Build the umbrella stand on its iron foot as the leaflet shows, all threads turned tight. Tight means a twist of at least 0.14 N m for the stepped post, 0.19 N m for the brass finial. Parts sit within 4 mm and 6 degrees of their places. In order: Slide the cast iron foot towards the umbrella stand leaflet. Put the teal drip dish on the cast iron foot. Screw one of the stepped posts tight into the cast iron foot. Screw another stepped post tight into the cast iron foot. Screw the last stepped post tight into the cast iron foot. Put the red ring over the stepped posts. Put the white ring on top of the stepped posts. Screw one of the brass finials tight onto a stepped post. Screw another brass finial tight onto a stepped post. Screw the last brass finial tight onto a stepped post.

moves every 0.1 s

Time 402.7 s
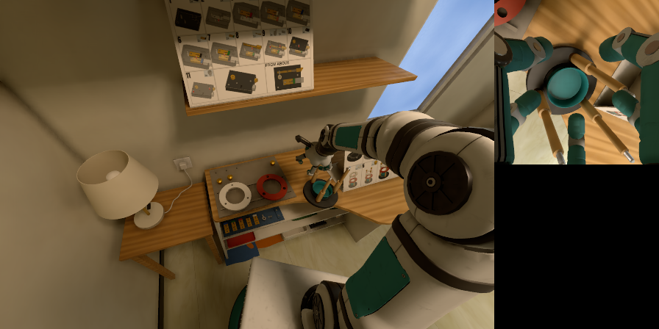C549 R569645383506591541600492504076t500453647i543486647m527537646r473537646l457486647e555531274

R465524499499456484500t500489500i511497500m507510500r493510500l489496500
R465525499498456484500t500489500i512497500m507509500r493509500l488496500
R466526499498456484500t500489500i512496500m507509500r493509500l488497500
R468528498497456484500t500489500i511496500m507509500r493509500l489497500
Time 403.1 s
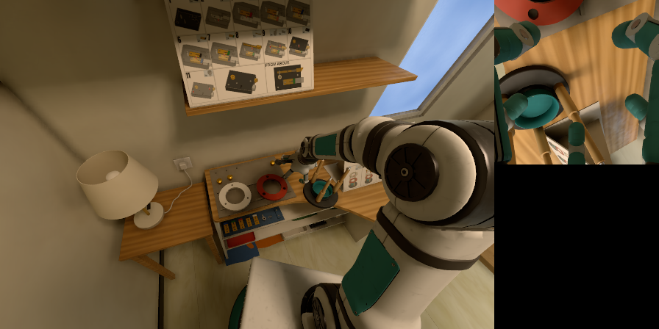C549 R554657383501591541571471564104t500439647i557482647m535548646r465548646l443481647e552533280

R469529498496456485500t500489500i511496500m507510500r493510500l489497500
R470529499495456485500t500489500i511497500m507510500r493510500l489496500
R471530500495456486500t500489500i511497500m507510500r493510500l489496500
R474530502493461489500t500489500i511497500m507509500r494509500l489496500
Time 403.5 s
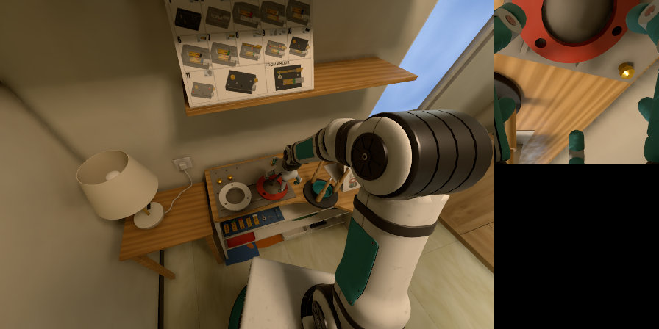C549 R540670382498594533508467594133t500425647i570477647m544560647r456560647l430477647e548537291

R479529504491467491500t500489500i511496500m506509500r494509500l489497500
R486527508487478494500t500490500i511496500m506509500r494509500l489497500
R492525511484489497500t500491499i510496498m506509498r493509498l490497498
R496520510486496498500t500490497i510497497m506508497r494508497l490497497
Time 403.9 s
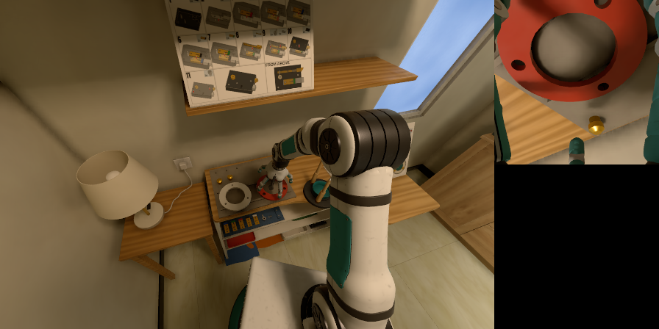C549 R533683386498599514472486595158t500411647i585472647m552572646r448572646l415473647e544547307

R499513506490499499500t500489495i510497495m506508495r494508495l490497495
R500505502495500500500t500489493i511497493m507509493r493509493l489496493
R501500500498500500500t500492494
hold
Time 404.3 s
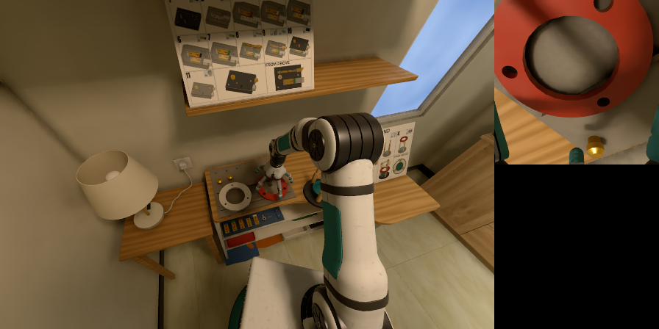C549 R533686387499600504471496596158t500399640i596469640m559581640r441581640l404469640e543552312

Ri502499498
hold
hold
R500500499
R500501499
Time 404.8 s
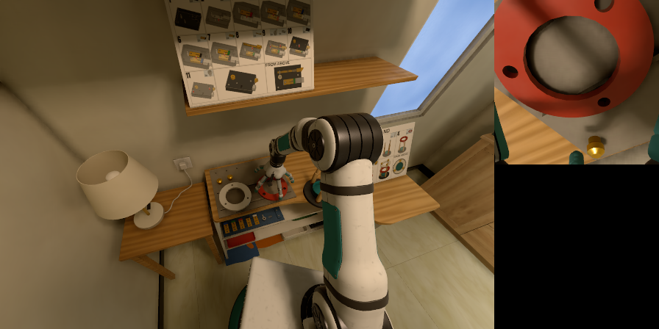C549 R532687387499600504471496596158t500397638i598468638m560583638r439583638l402468639e543552313

hold
hold
hold
R501501499
R502504500t500501501i499500501m500500501r500500501l503501502
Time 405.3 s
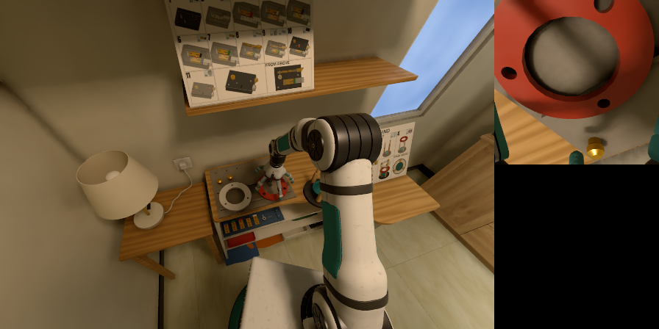C549 R532687387499600504471496596158t500397638i598468638m560583638r439583638l402468639e543553313

R502510500499500500500t500504503i496501503m498497503r502497503l506502504
R501514500498500500500t500504503m497496503r503496503
R501515500498500499500t500504503i495502503m496495504r504495504l505502503
R501512499498500499500t500504502i495502503m497496503r503496503l505502503
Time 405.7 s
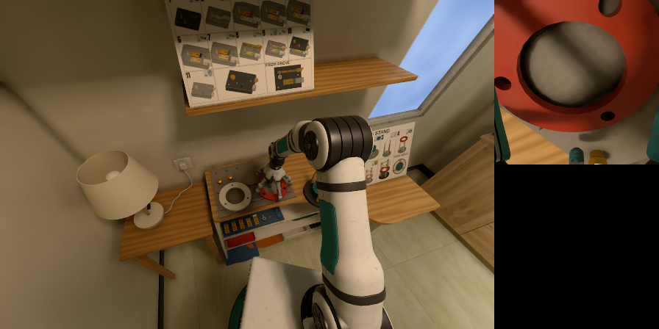C549 R533693388500600501471499596158t500401641i594469641m558580641r442580641l408470642e543557317

R500507499t500504503m497497503r503497503l505501503
R500502500t500504502i497501502m497496503r503496503
R501500499t500503502i497501502m497496503r503496503l504501502
Rt500499499i497501502m497495503r503495503l504502502
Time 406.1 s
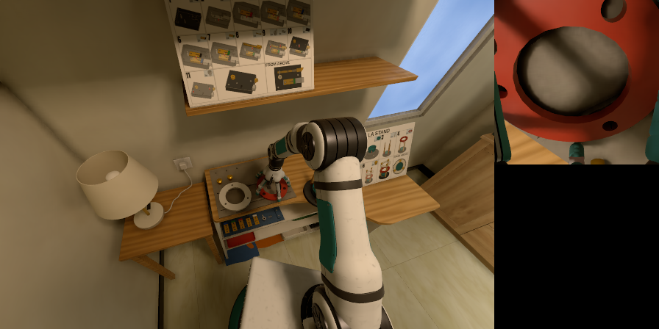C549 R533695388500600500471500596158t500405644i590471644m555575645r445575645l412471645e543558318

Ri497501502m497495501r503495501l504502501
Ri497501502m497495501r503496501l504501501
Ri496501501m497496500r503496500l501500500
Ri501500500m497496500r503496500
Ri501500500m497496500r503496500
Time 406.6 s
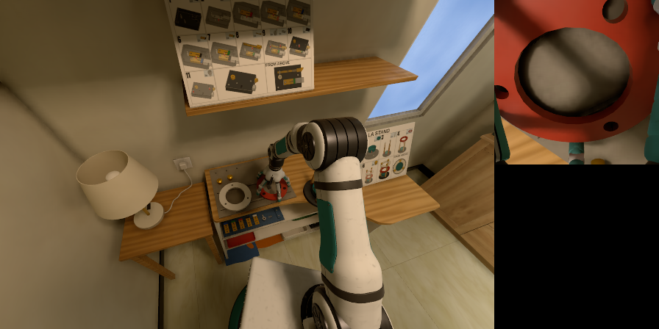C549 R533695388500600500471500596158t500403642i587472645m550568647r450568647l415472646e543558318

Rm500501500r503496500
Rm501501500r503496500
Rt500502501i497501501m499499500r501500500l502501501
Rt500514506i489503504m494491502r505494502l510503503
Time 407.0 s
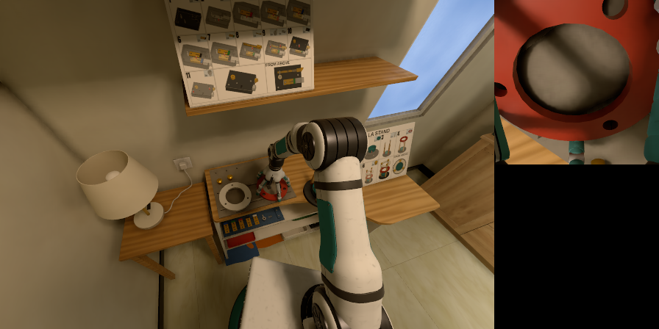C549 R533695388500600500471500596157t500404643i588472645m549567647r453565647l416473646e543558318

Rt500520507i481506506m489485503r510487503l518506505
Rt500522507i476507507m486481503r514480503l524507505
R500496499m486480503
R501491499
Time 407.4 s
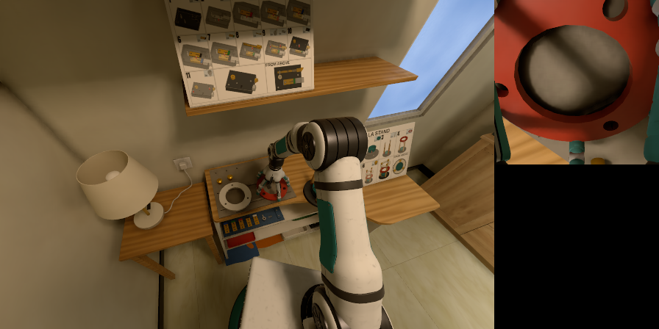C549 R533694387500600500471500596154t500407645i586473646m548567647r453565647l418474647e543558318

R505479496503500500500m486480503
R510467493506499500500t500519506
R517454489511498500500
R523446486514497500500
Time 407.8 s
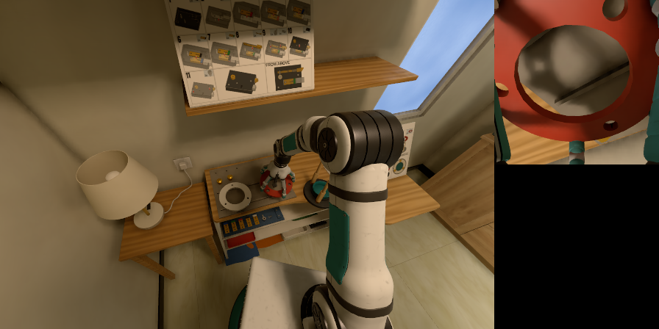C549 R538679385500599512469489594154t500407645i586473646m548567647r453565647l418474647e545548307

R526442484516496500500
R527442484516496499500
R529443485515496498500
R531444487513496497500t500519505i478506506m485480503r514480503
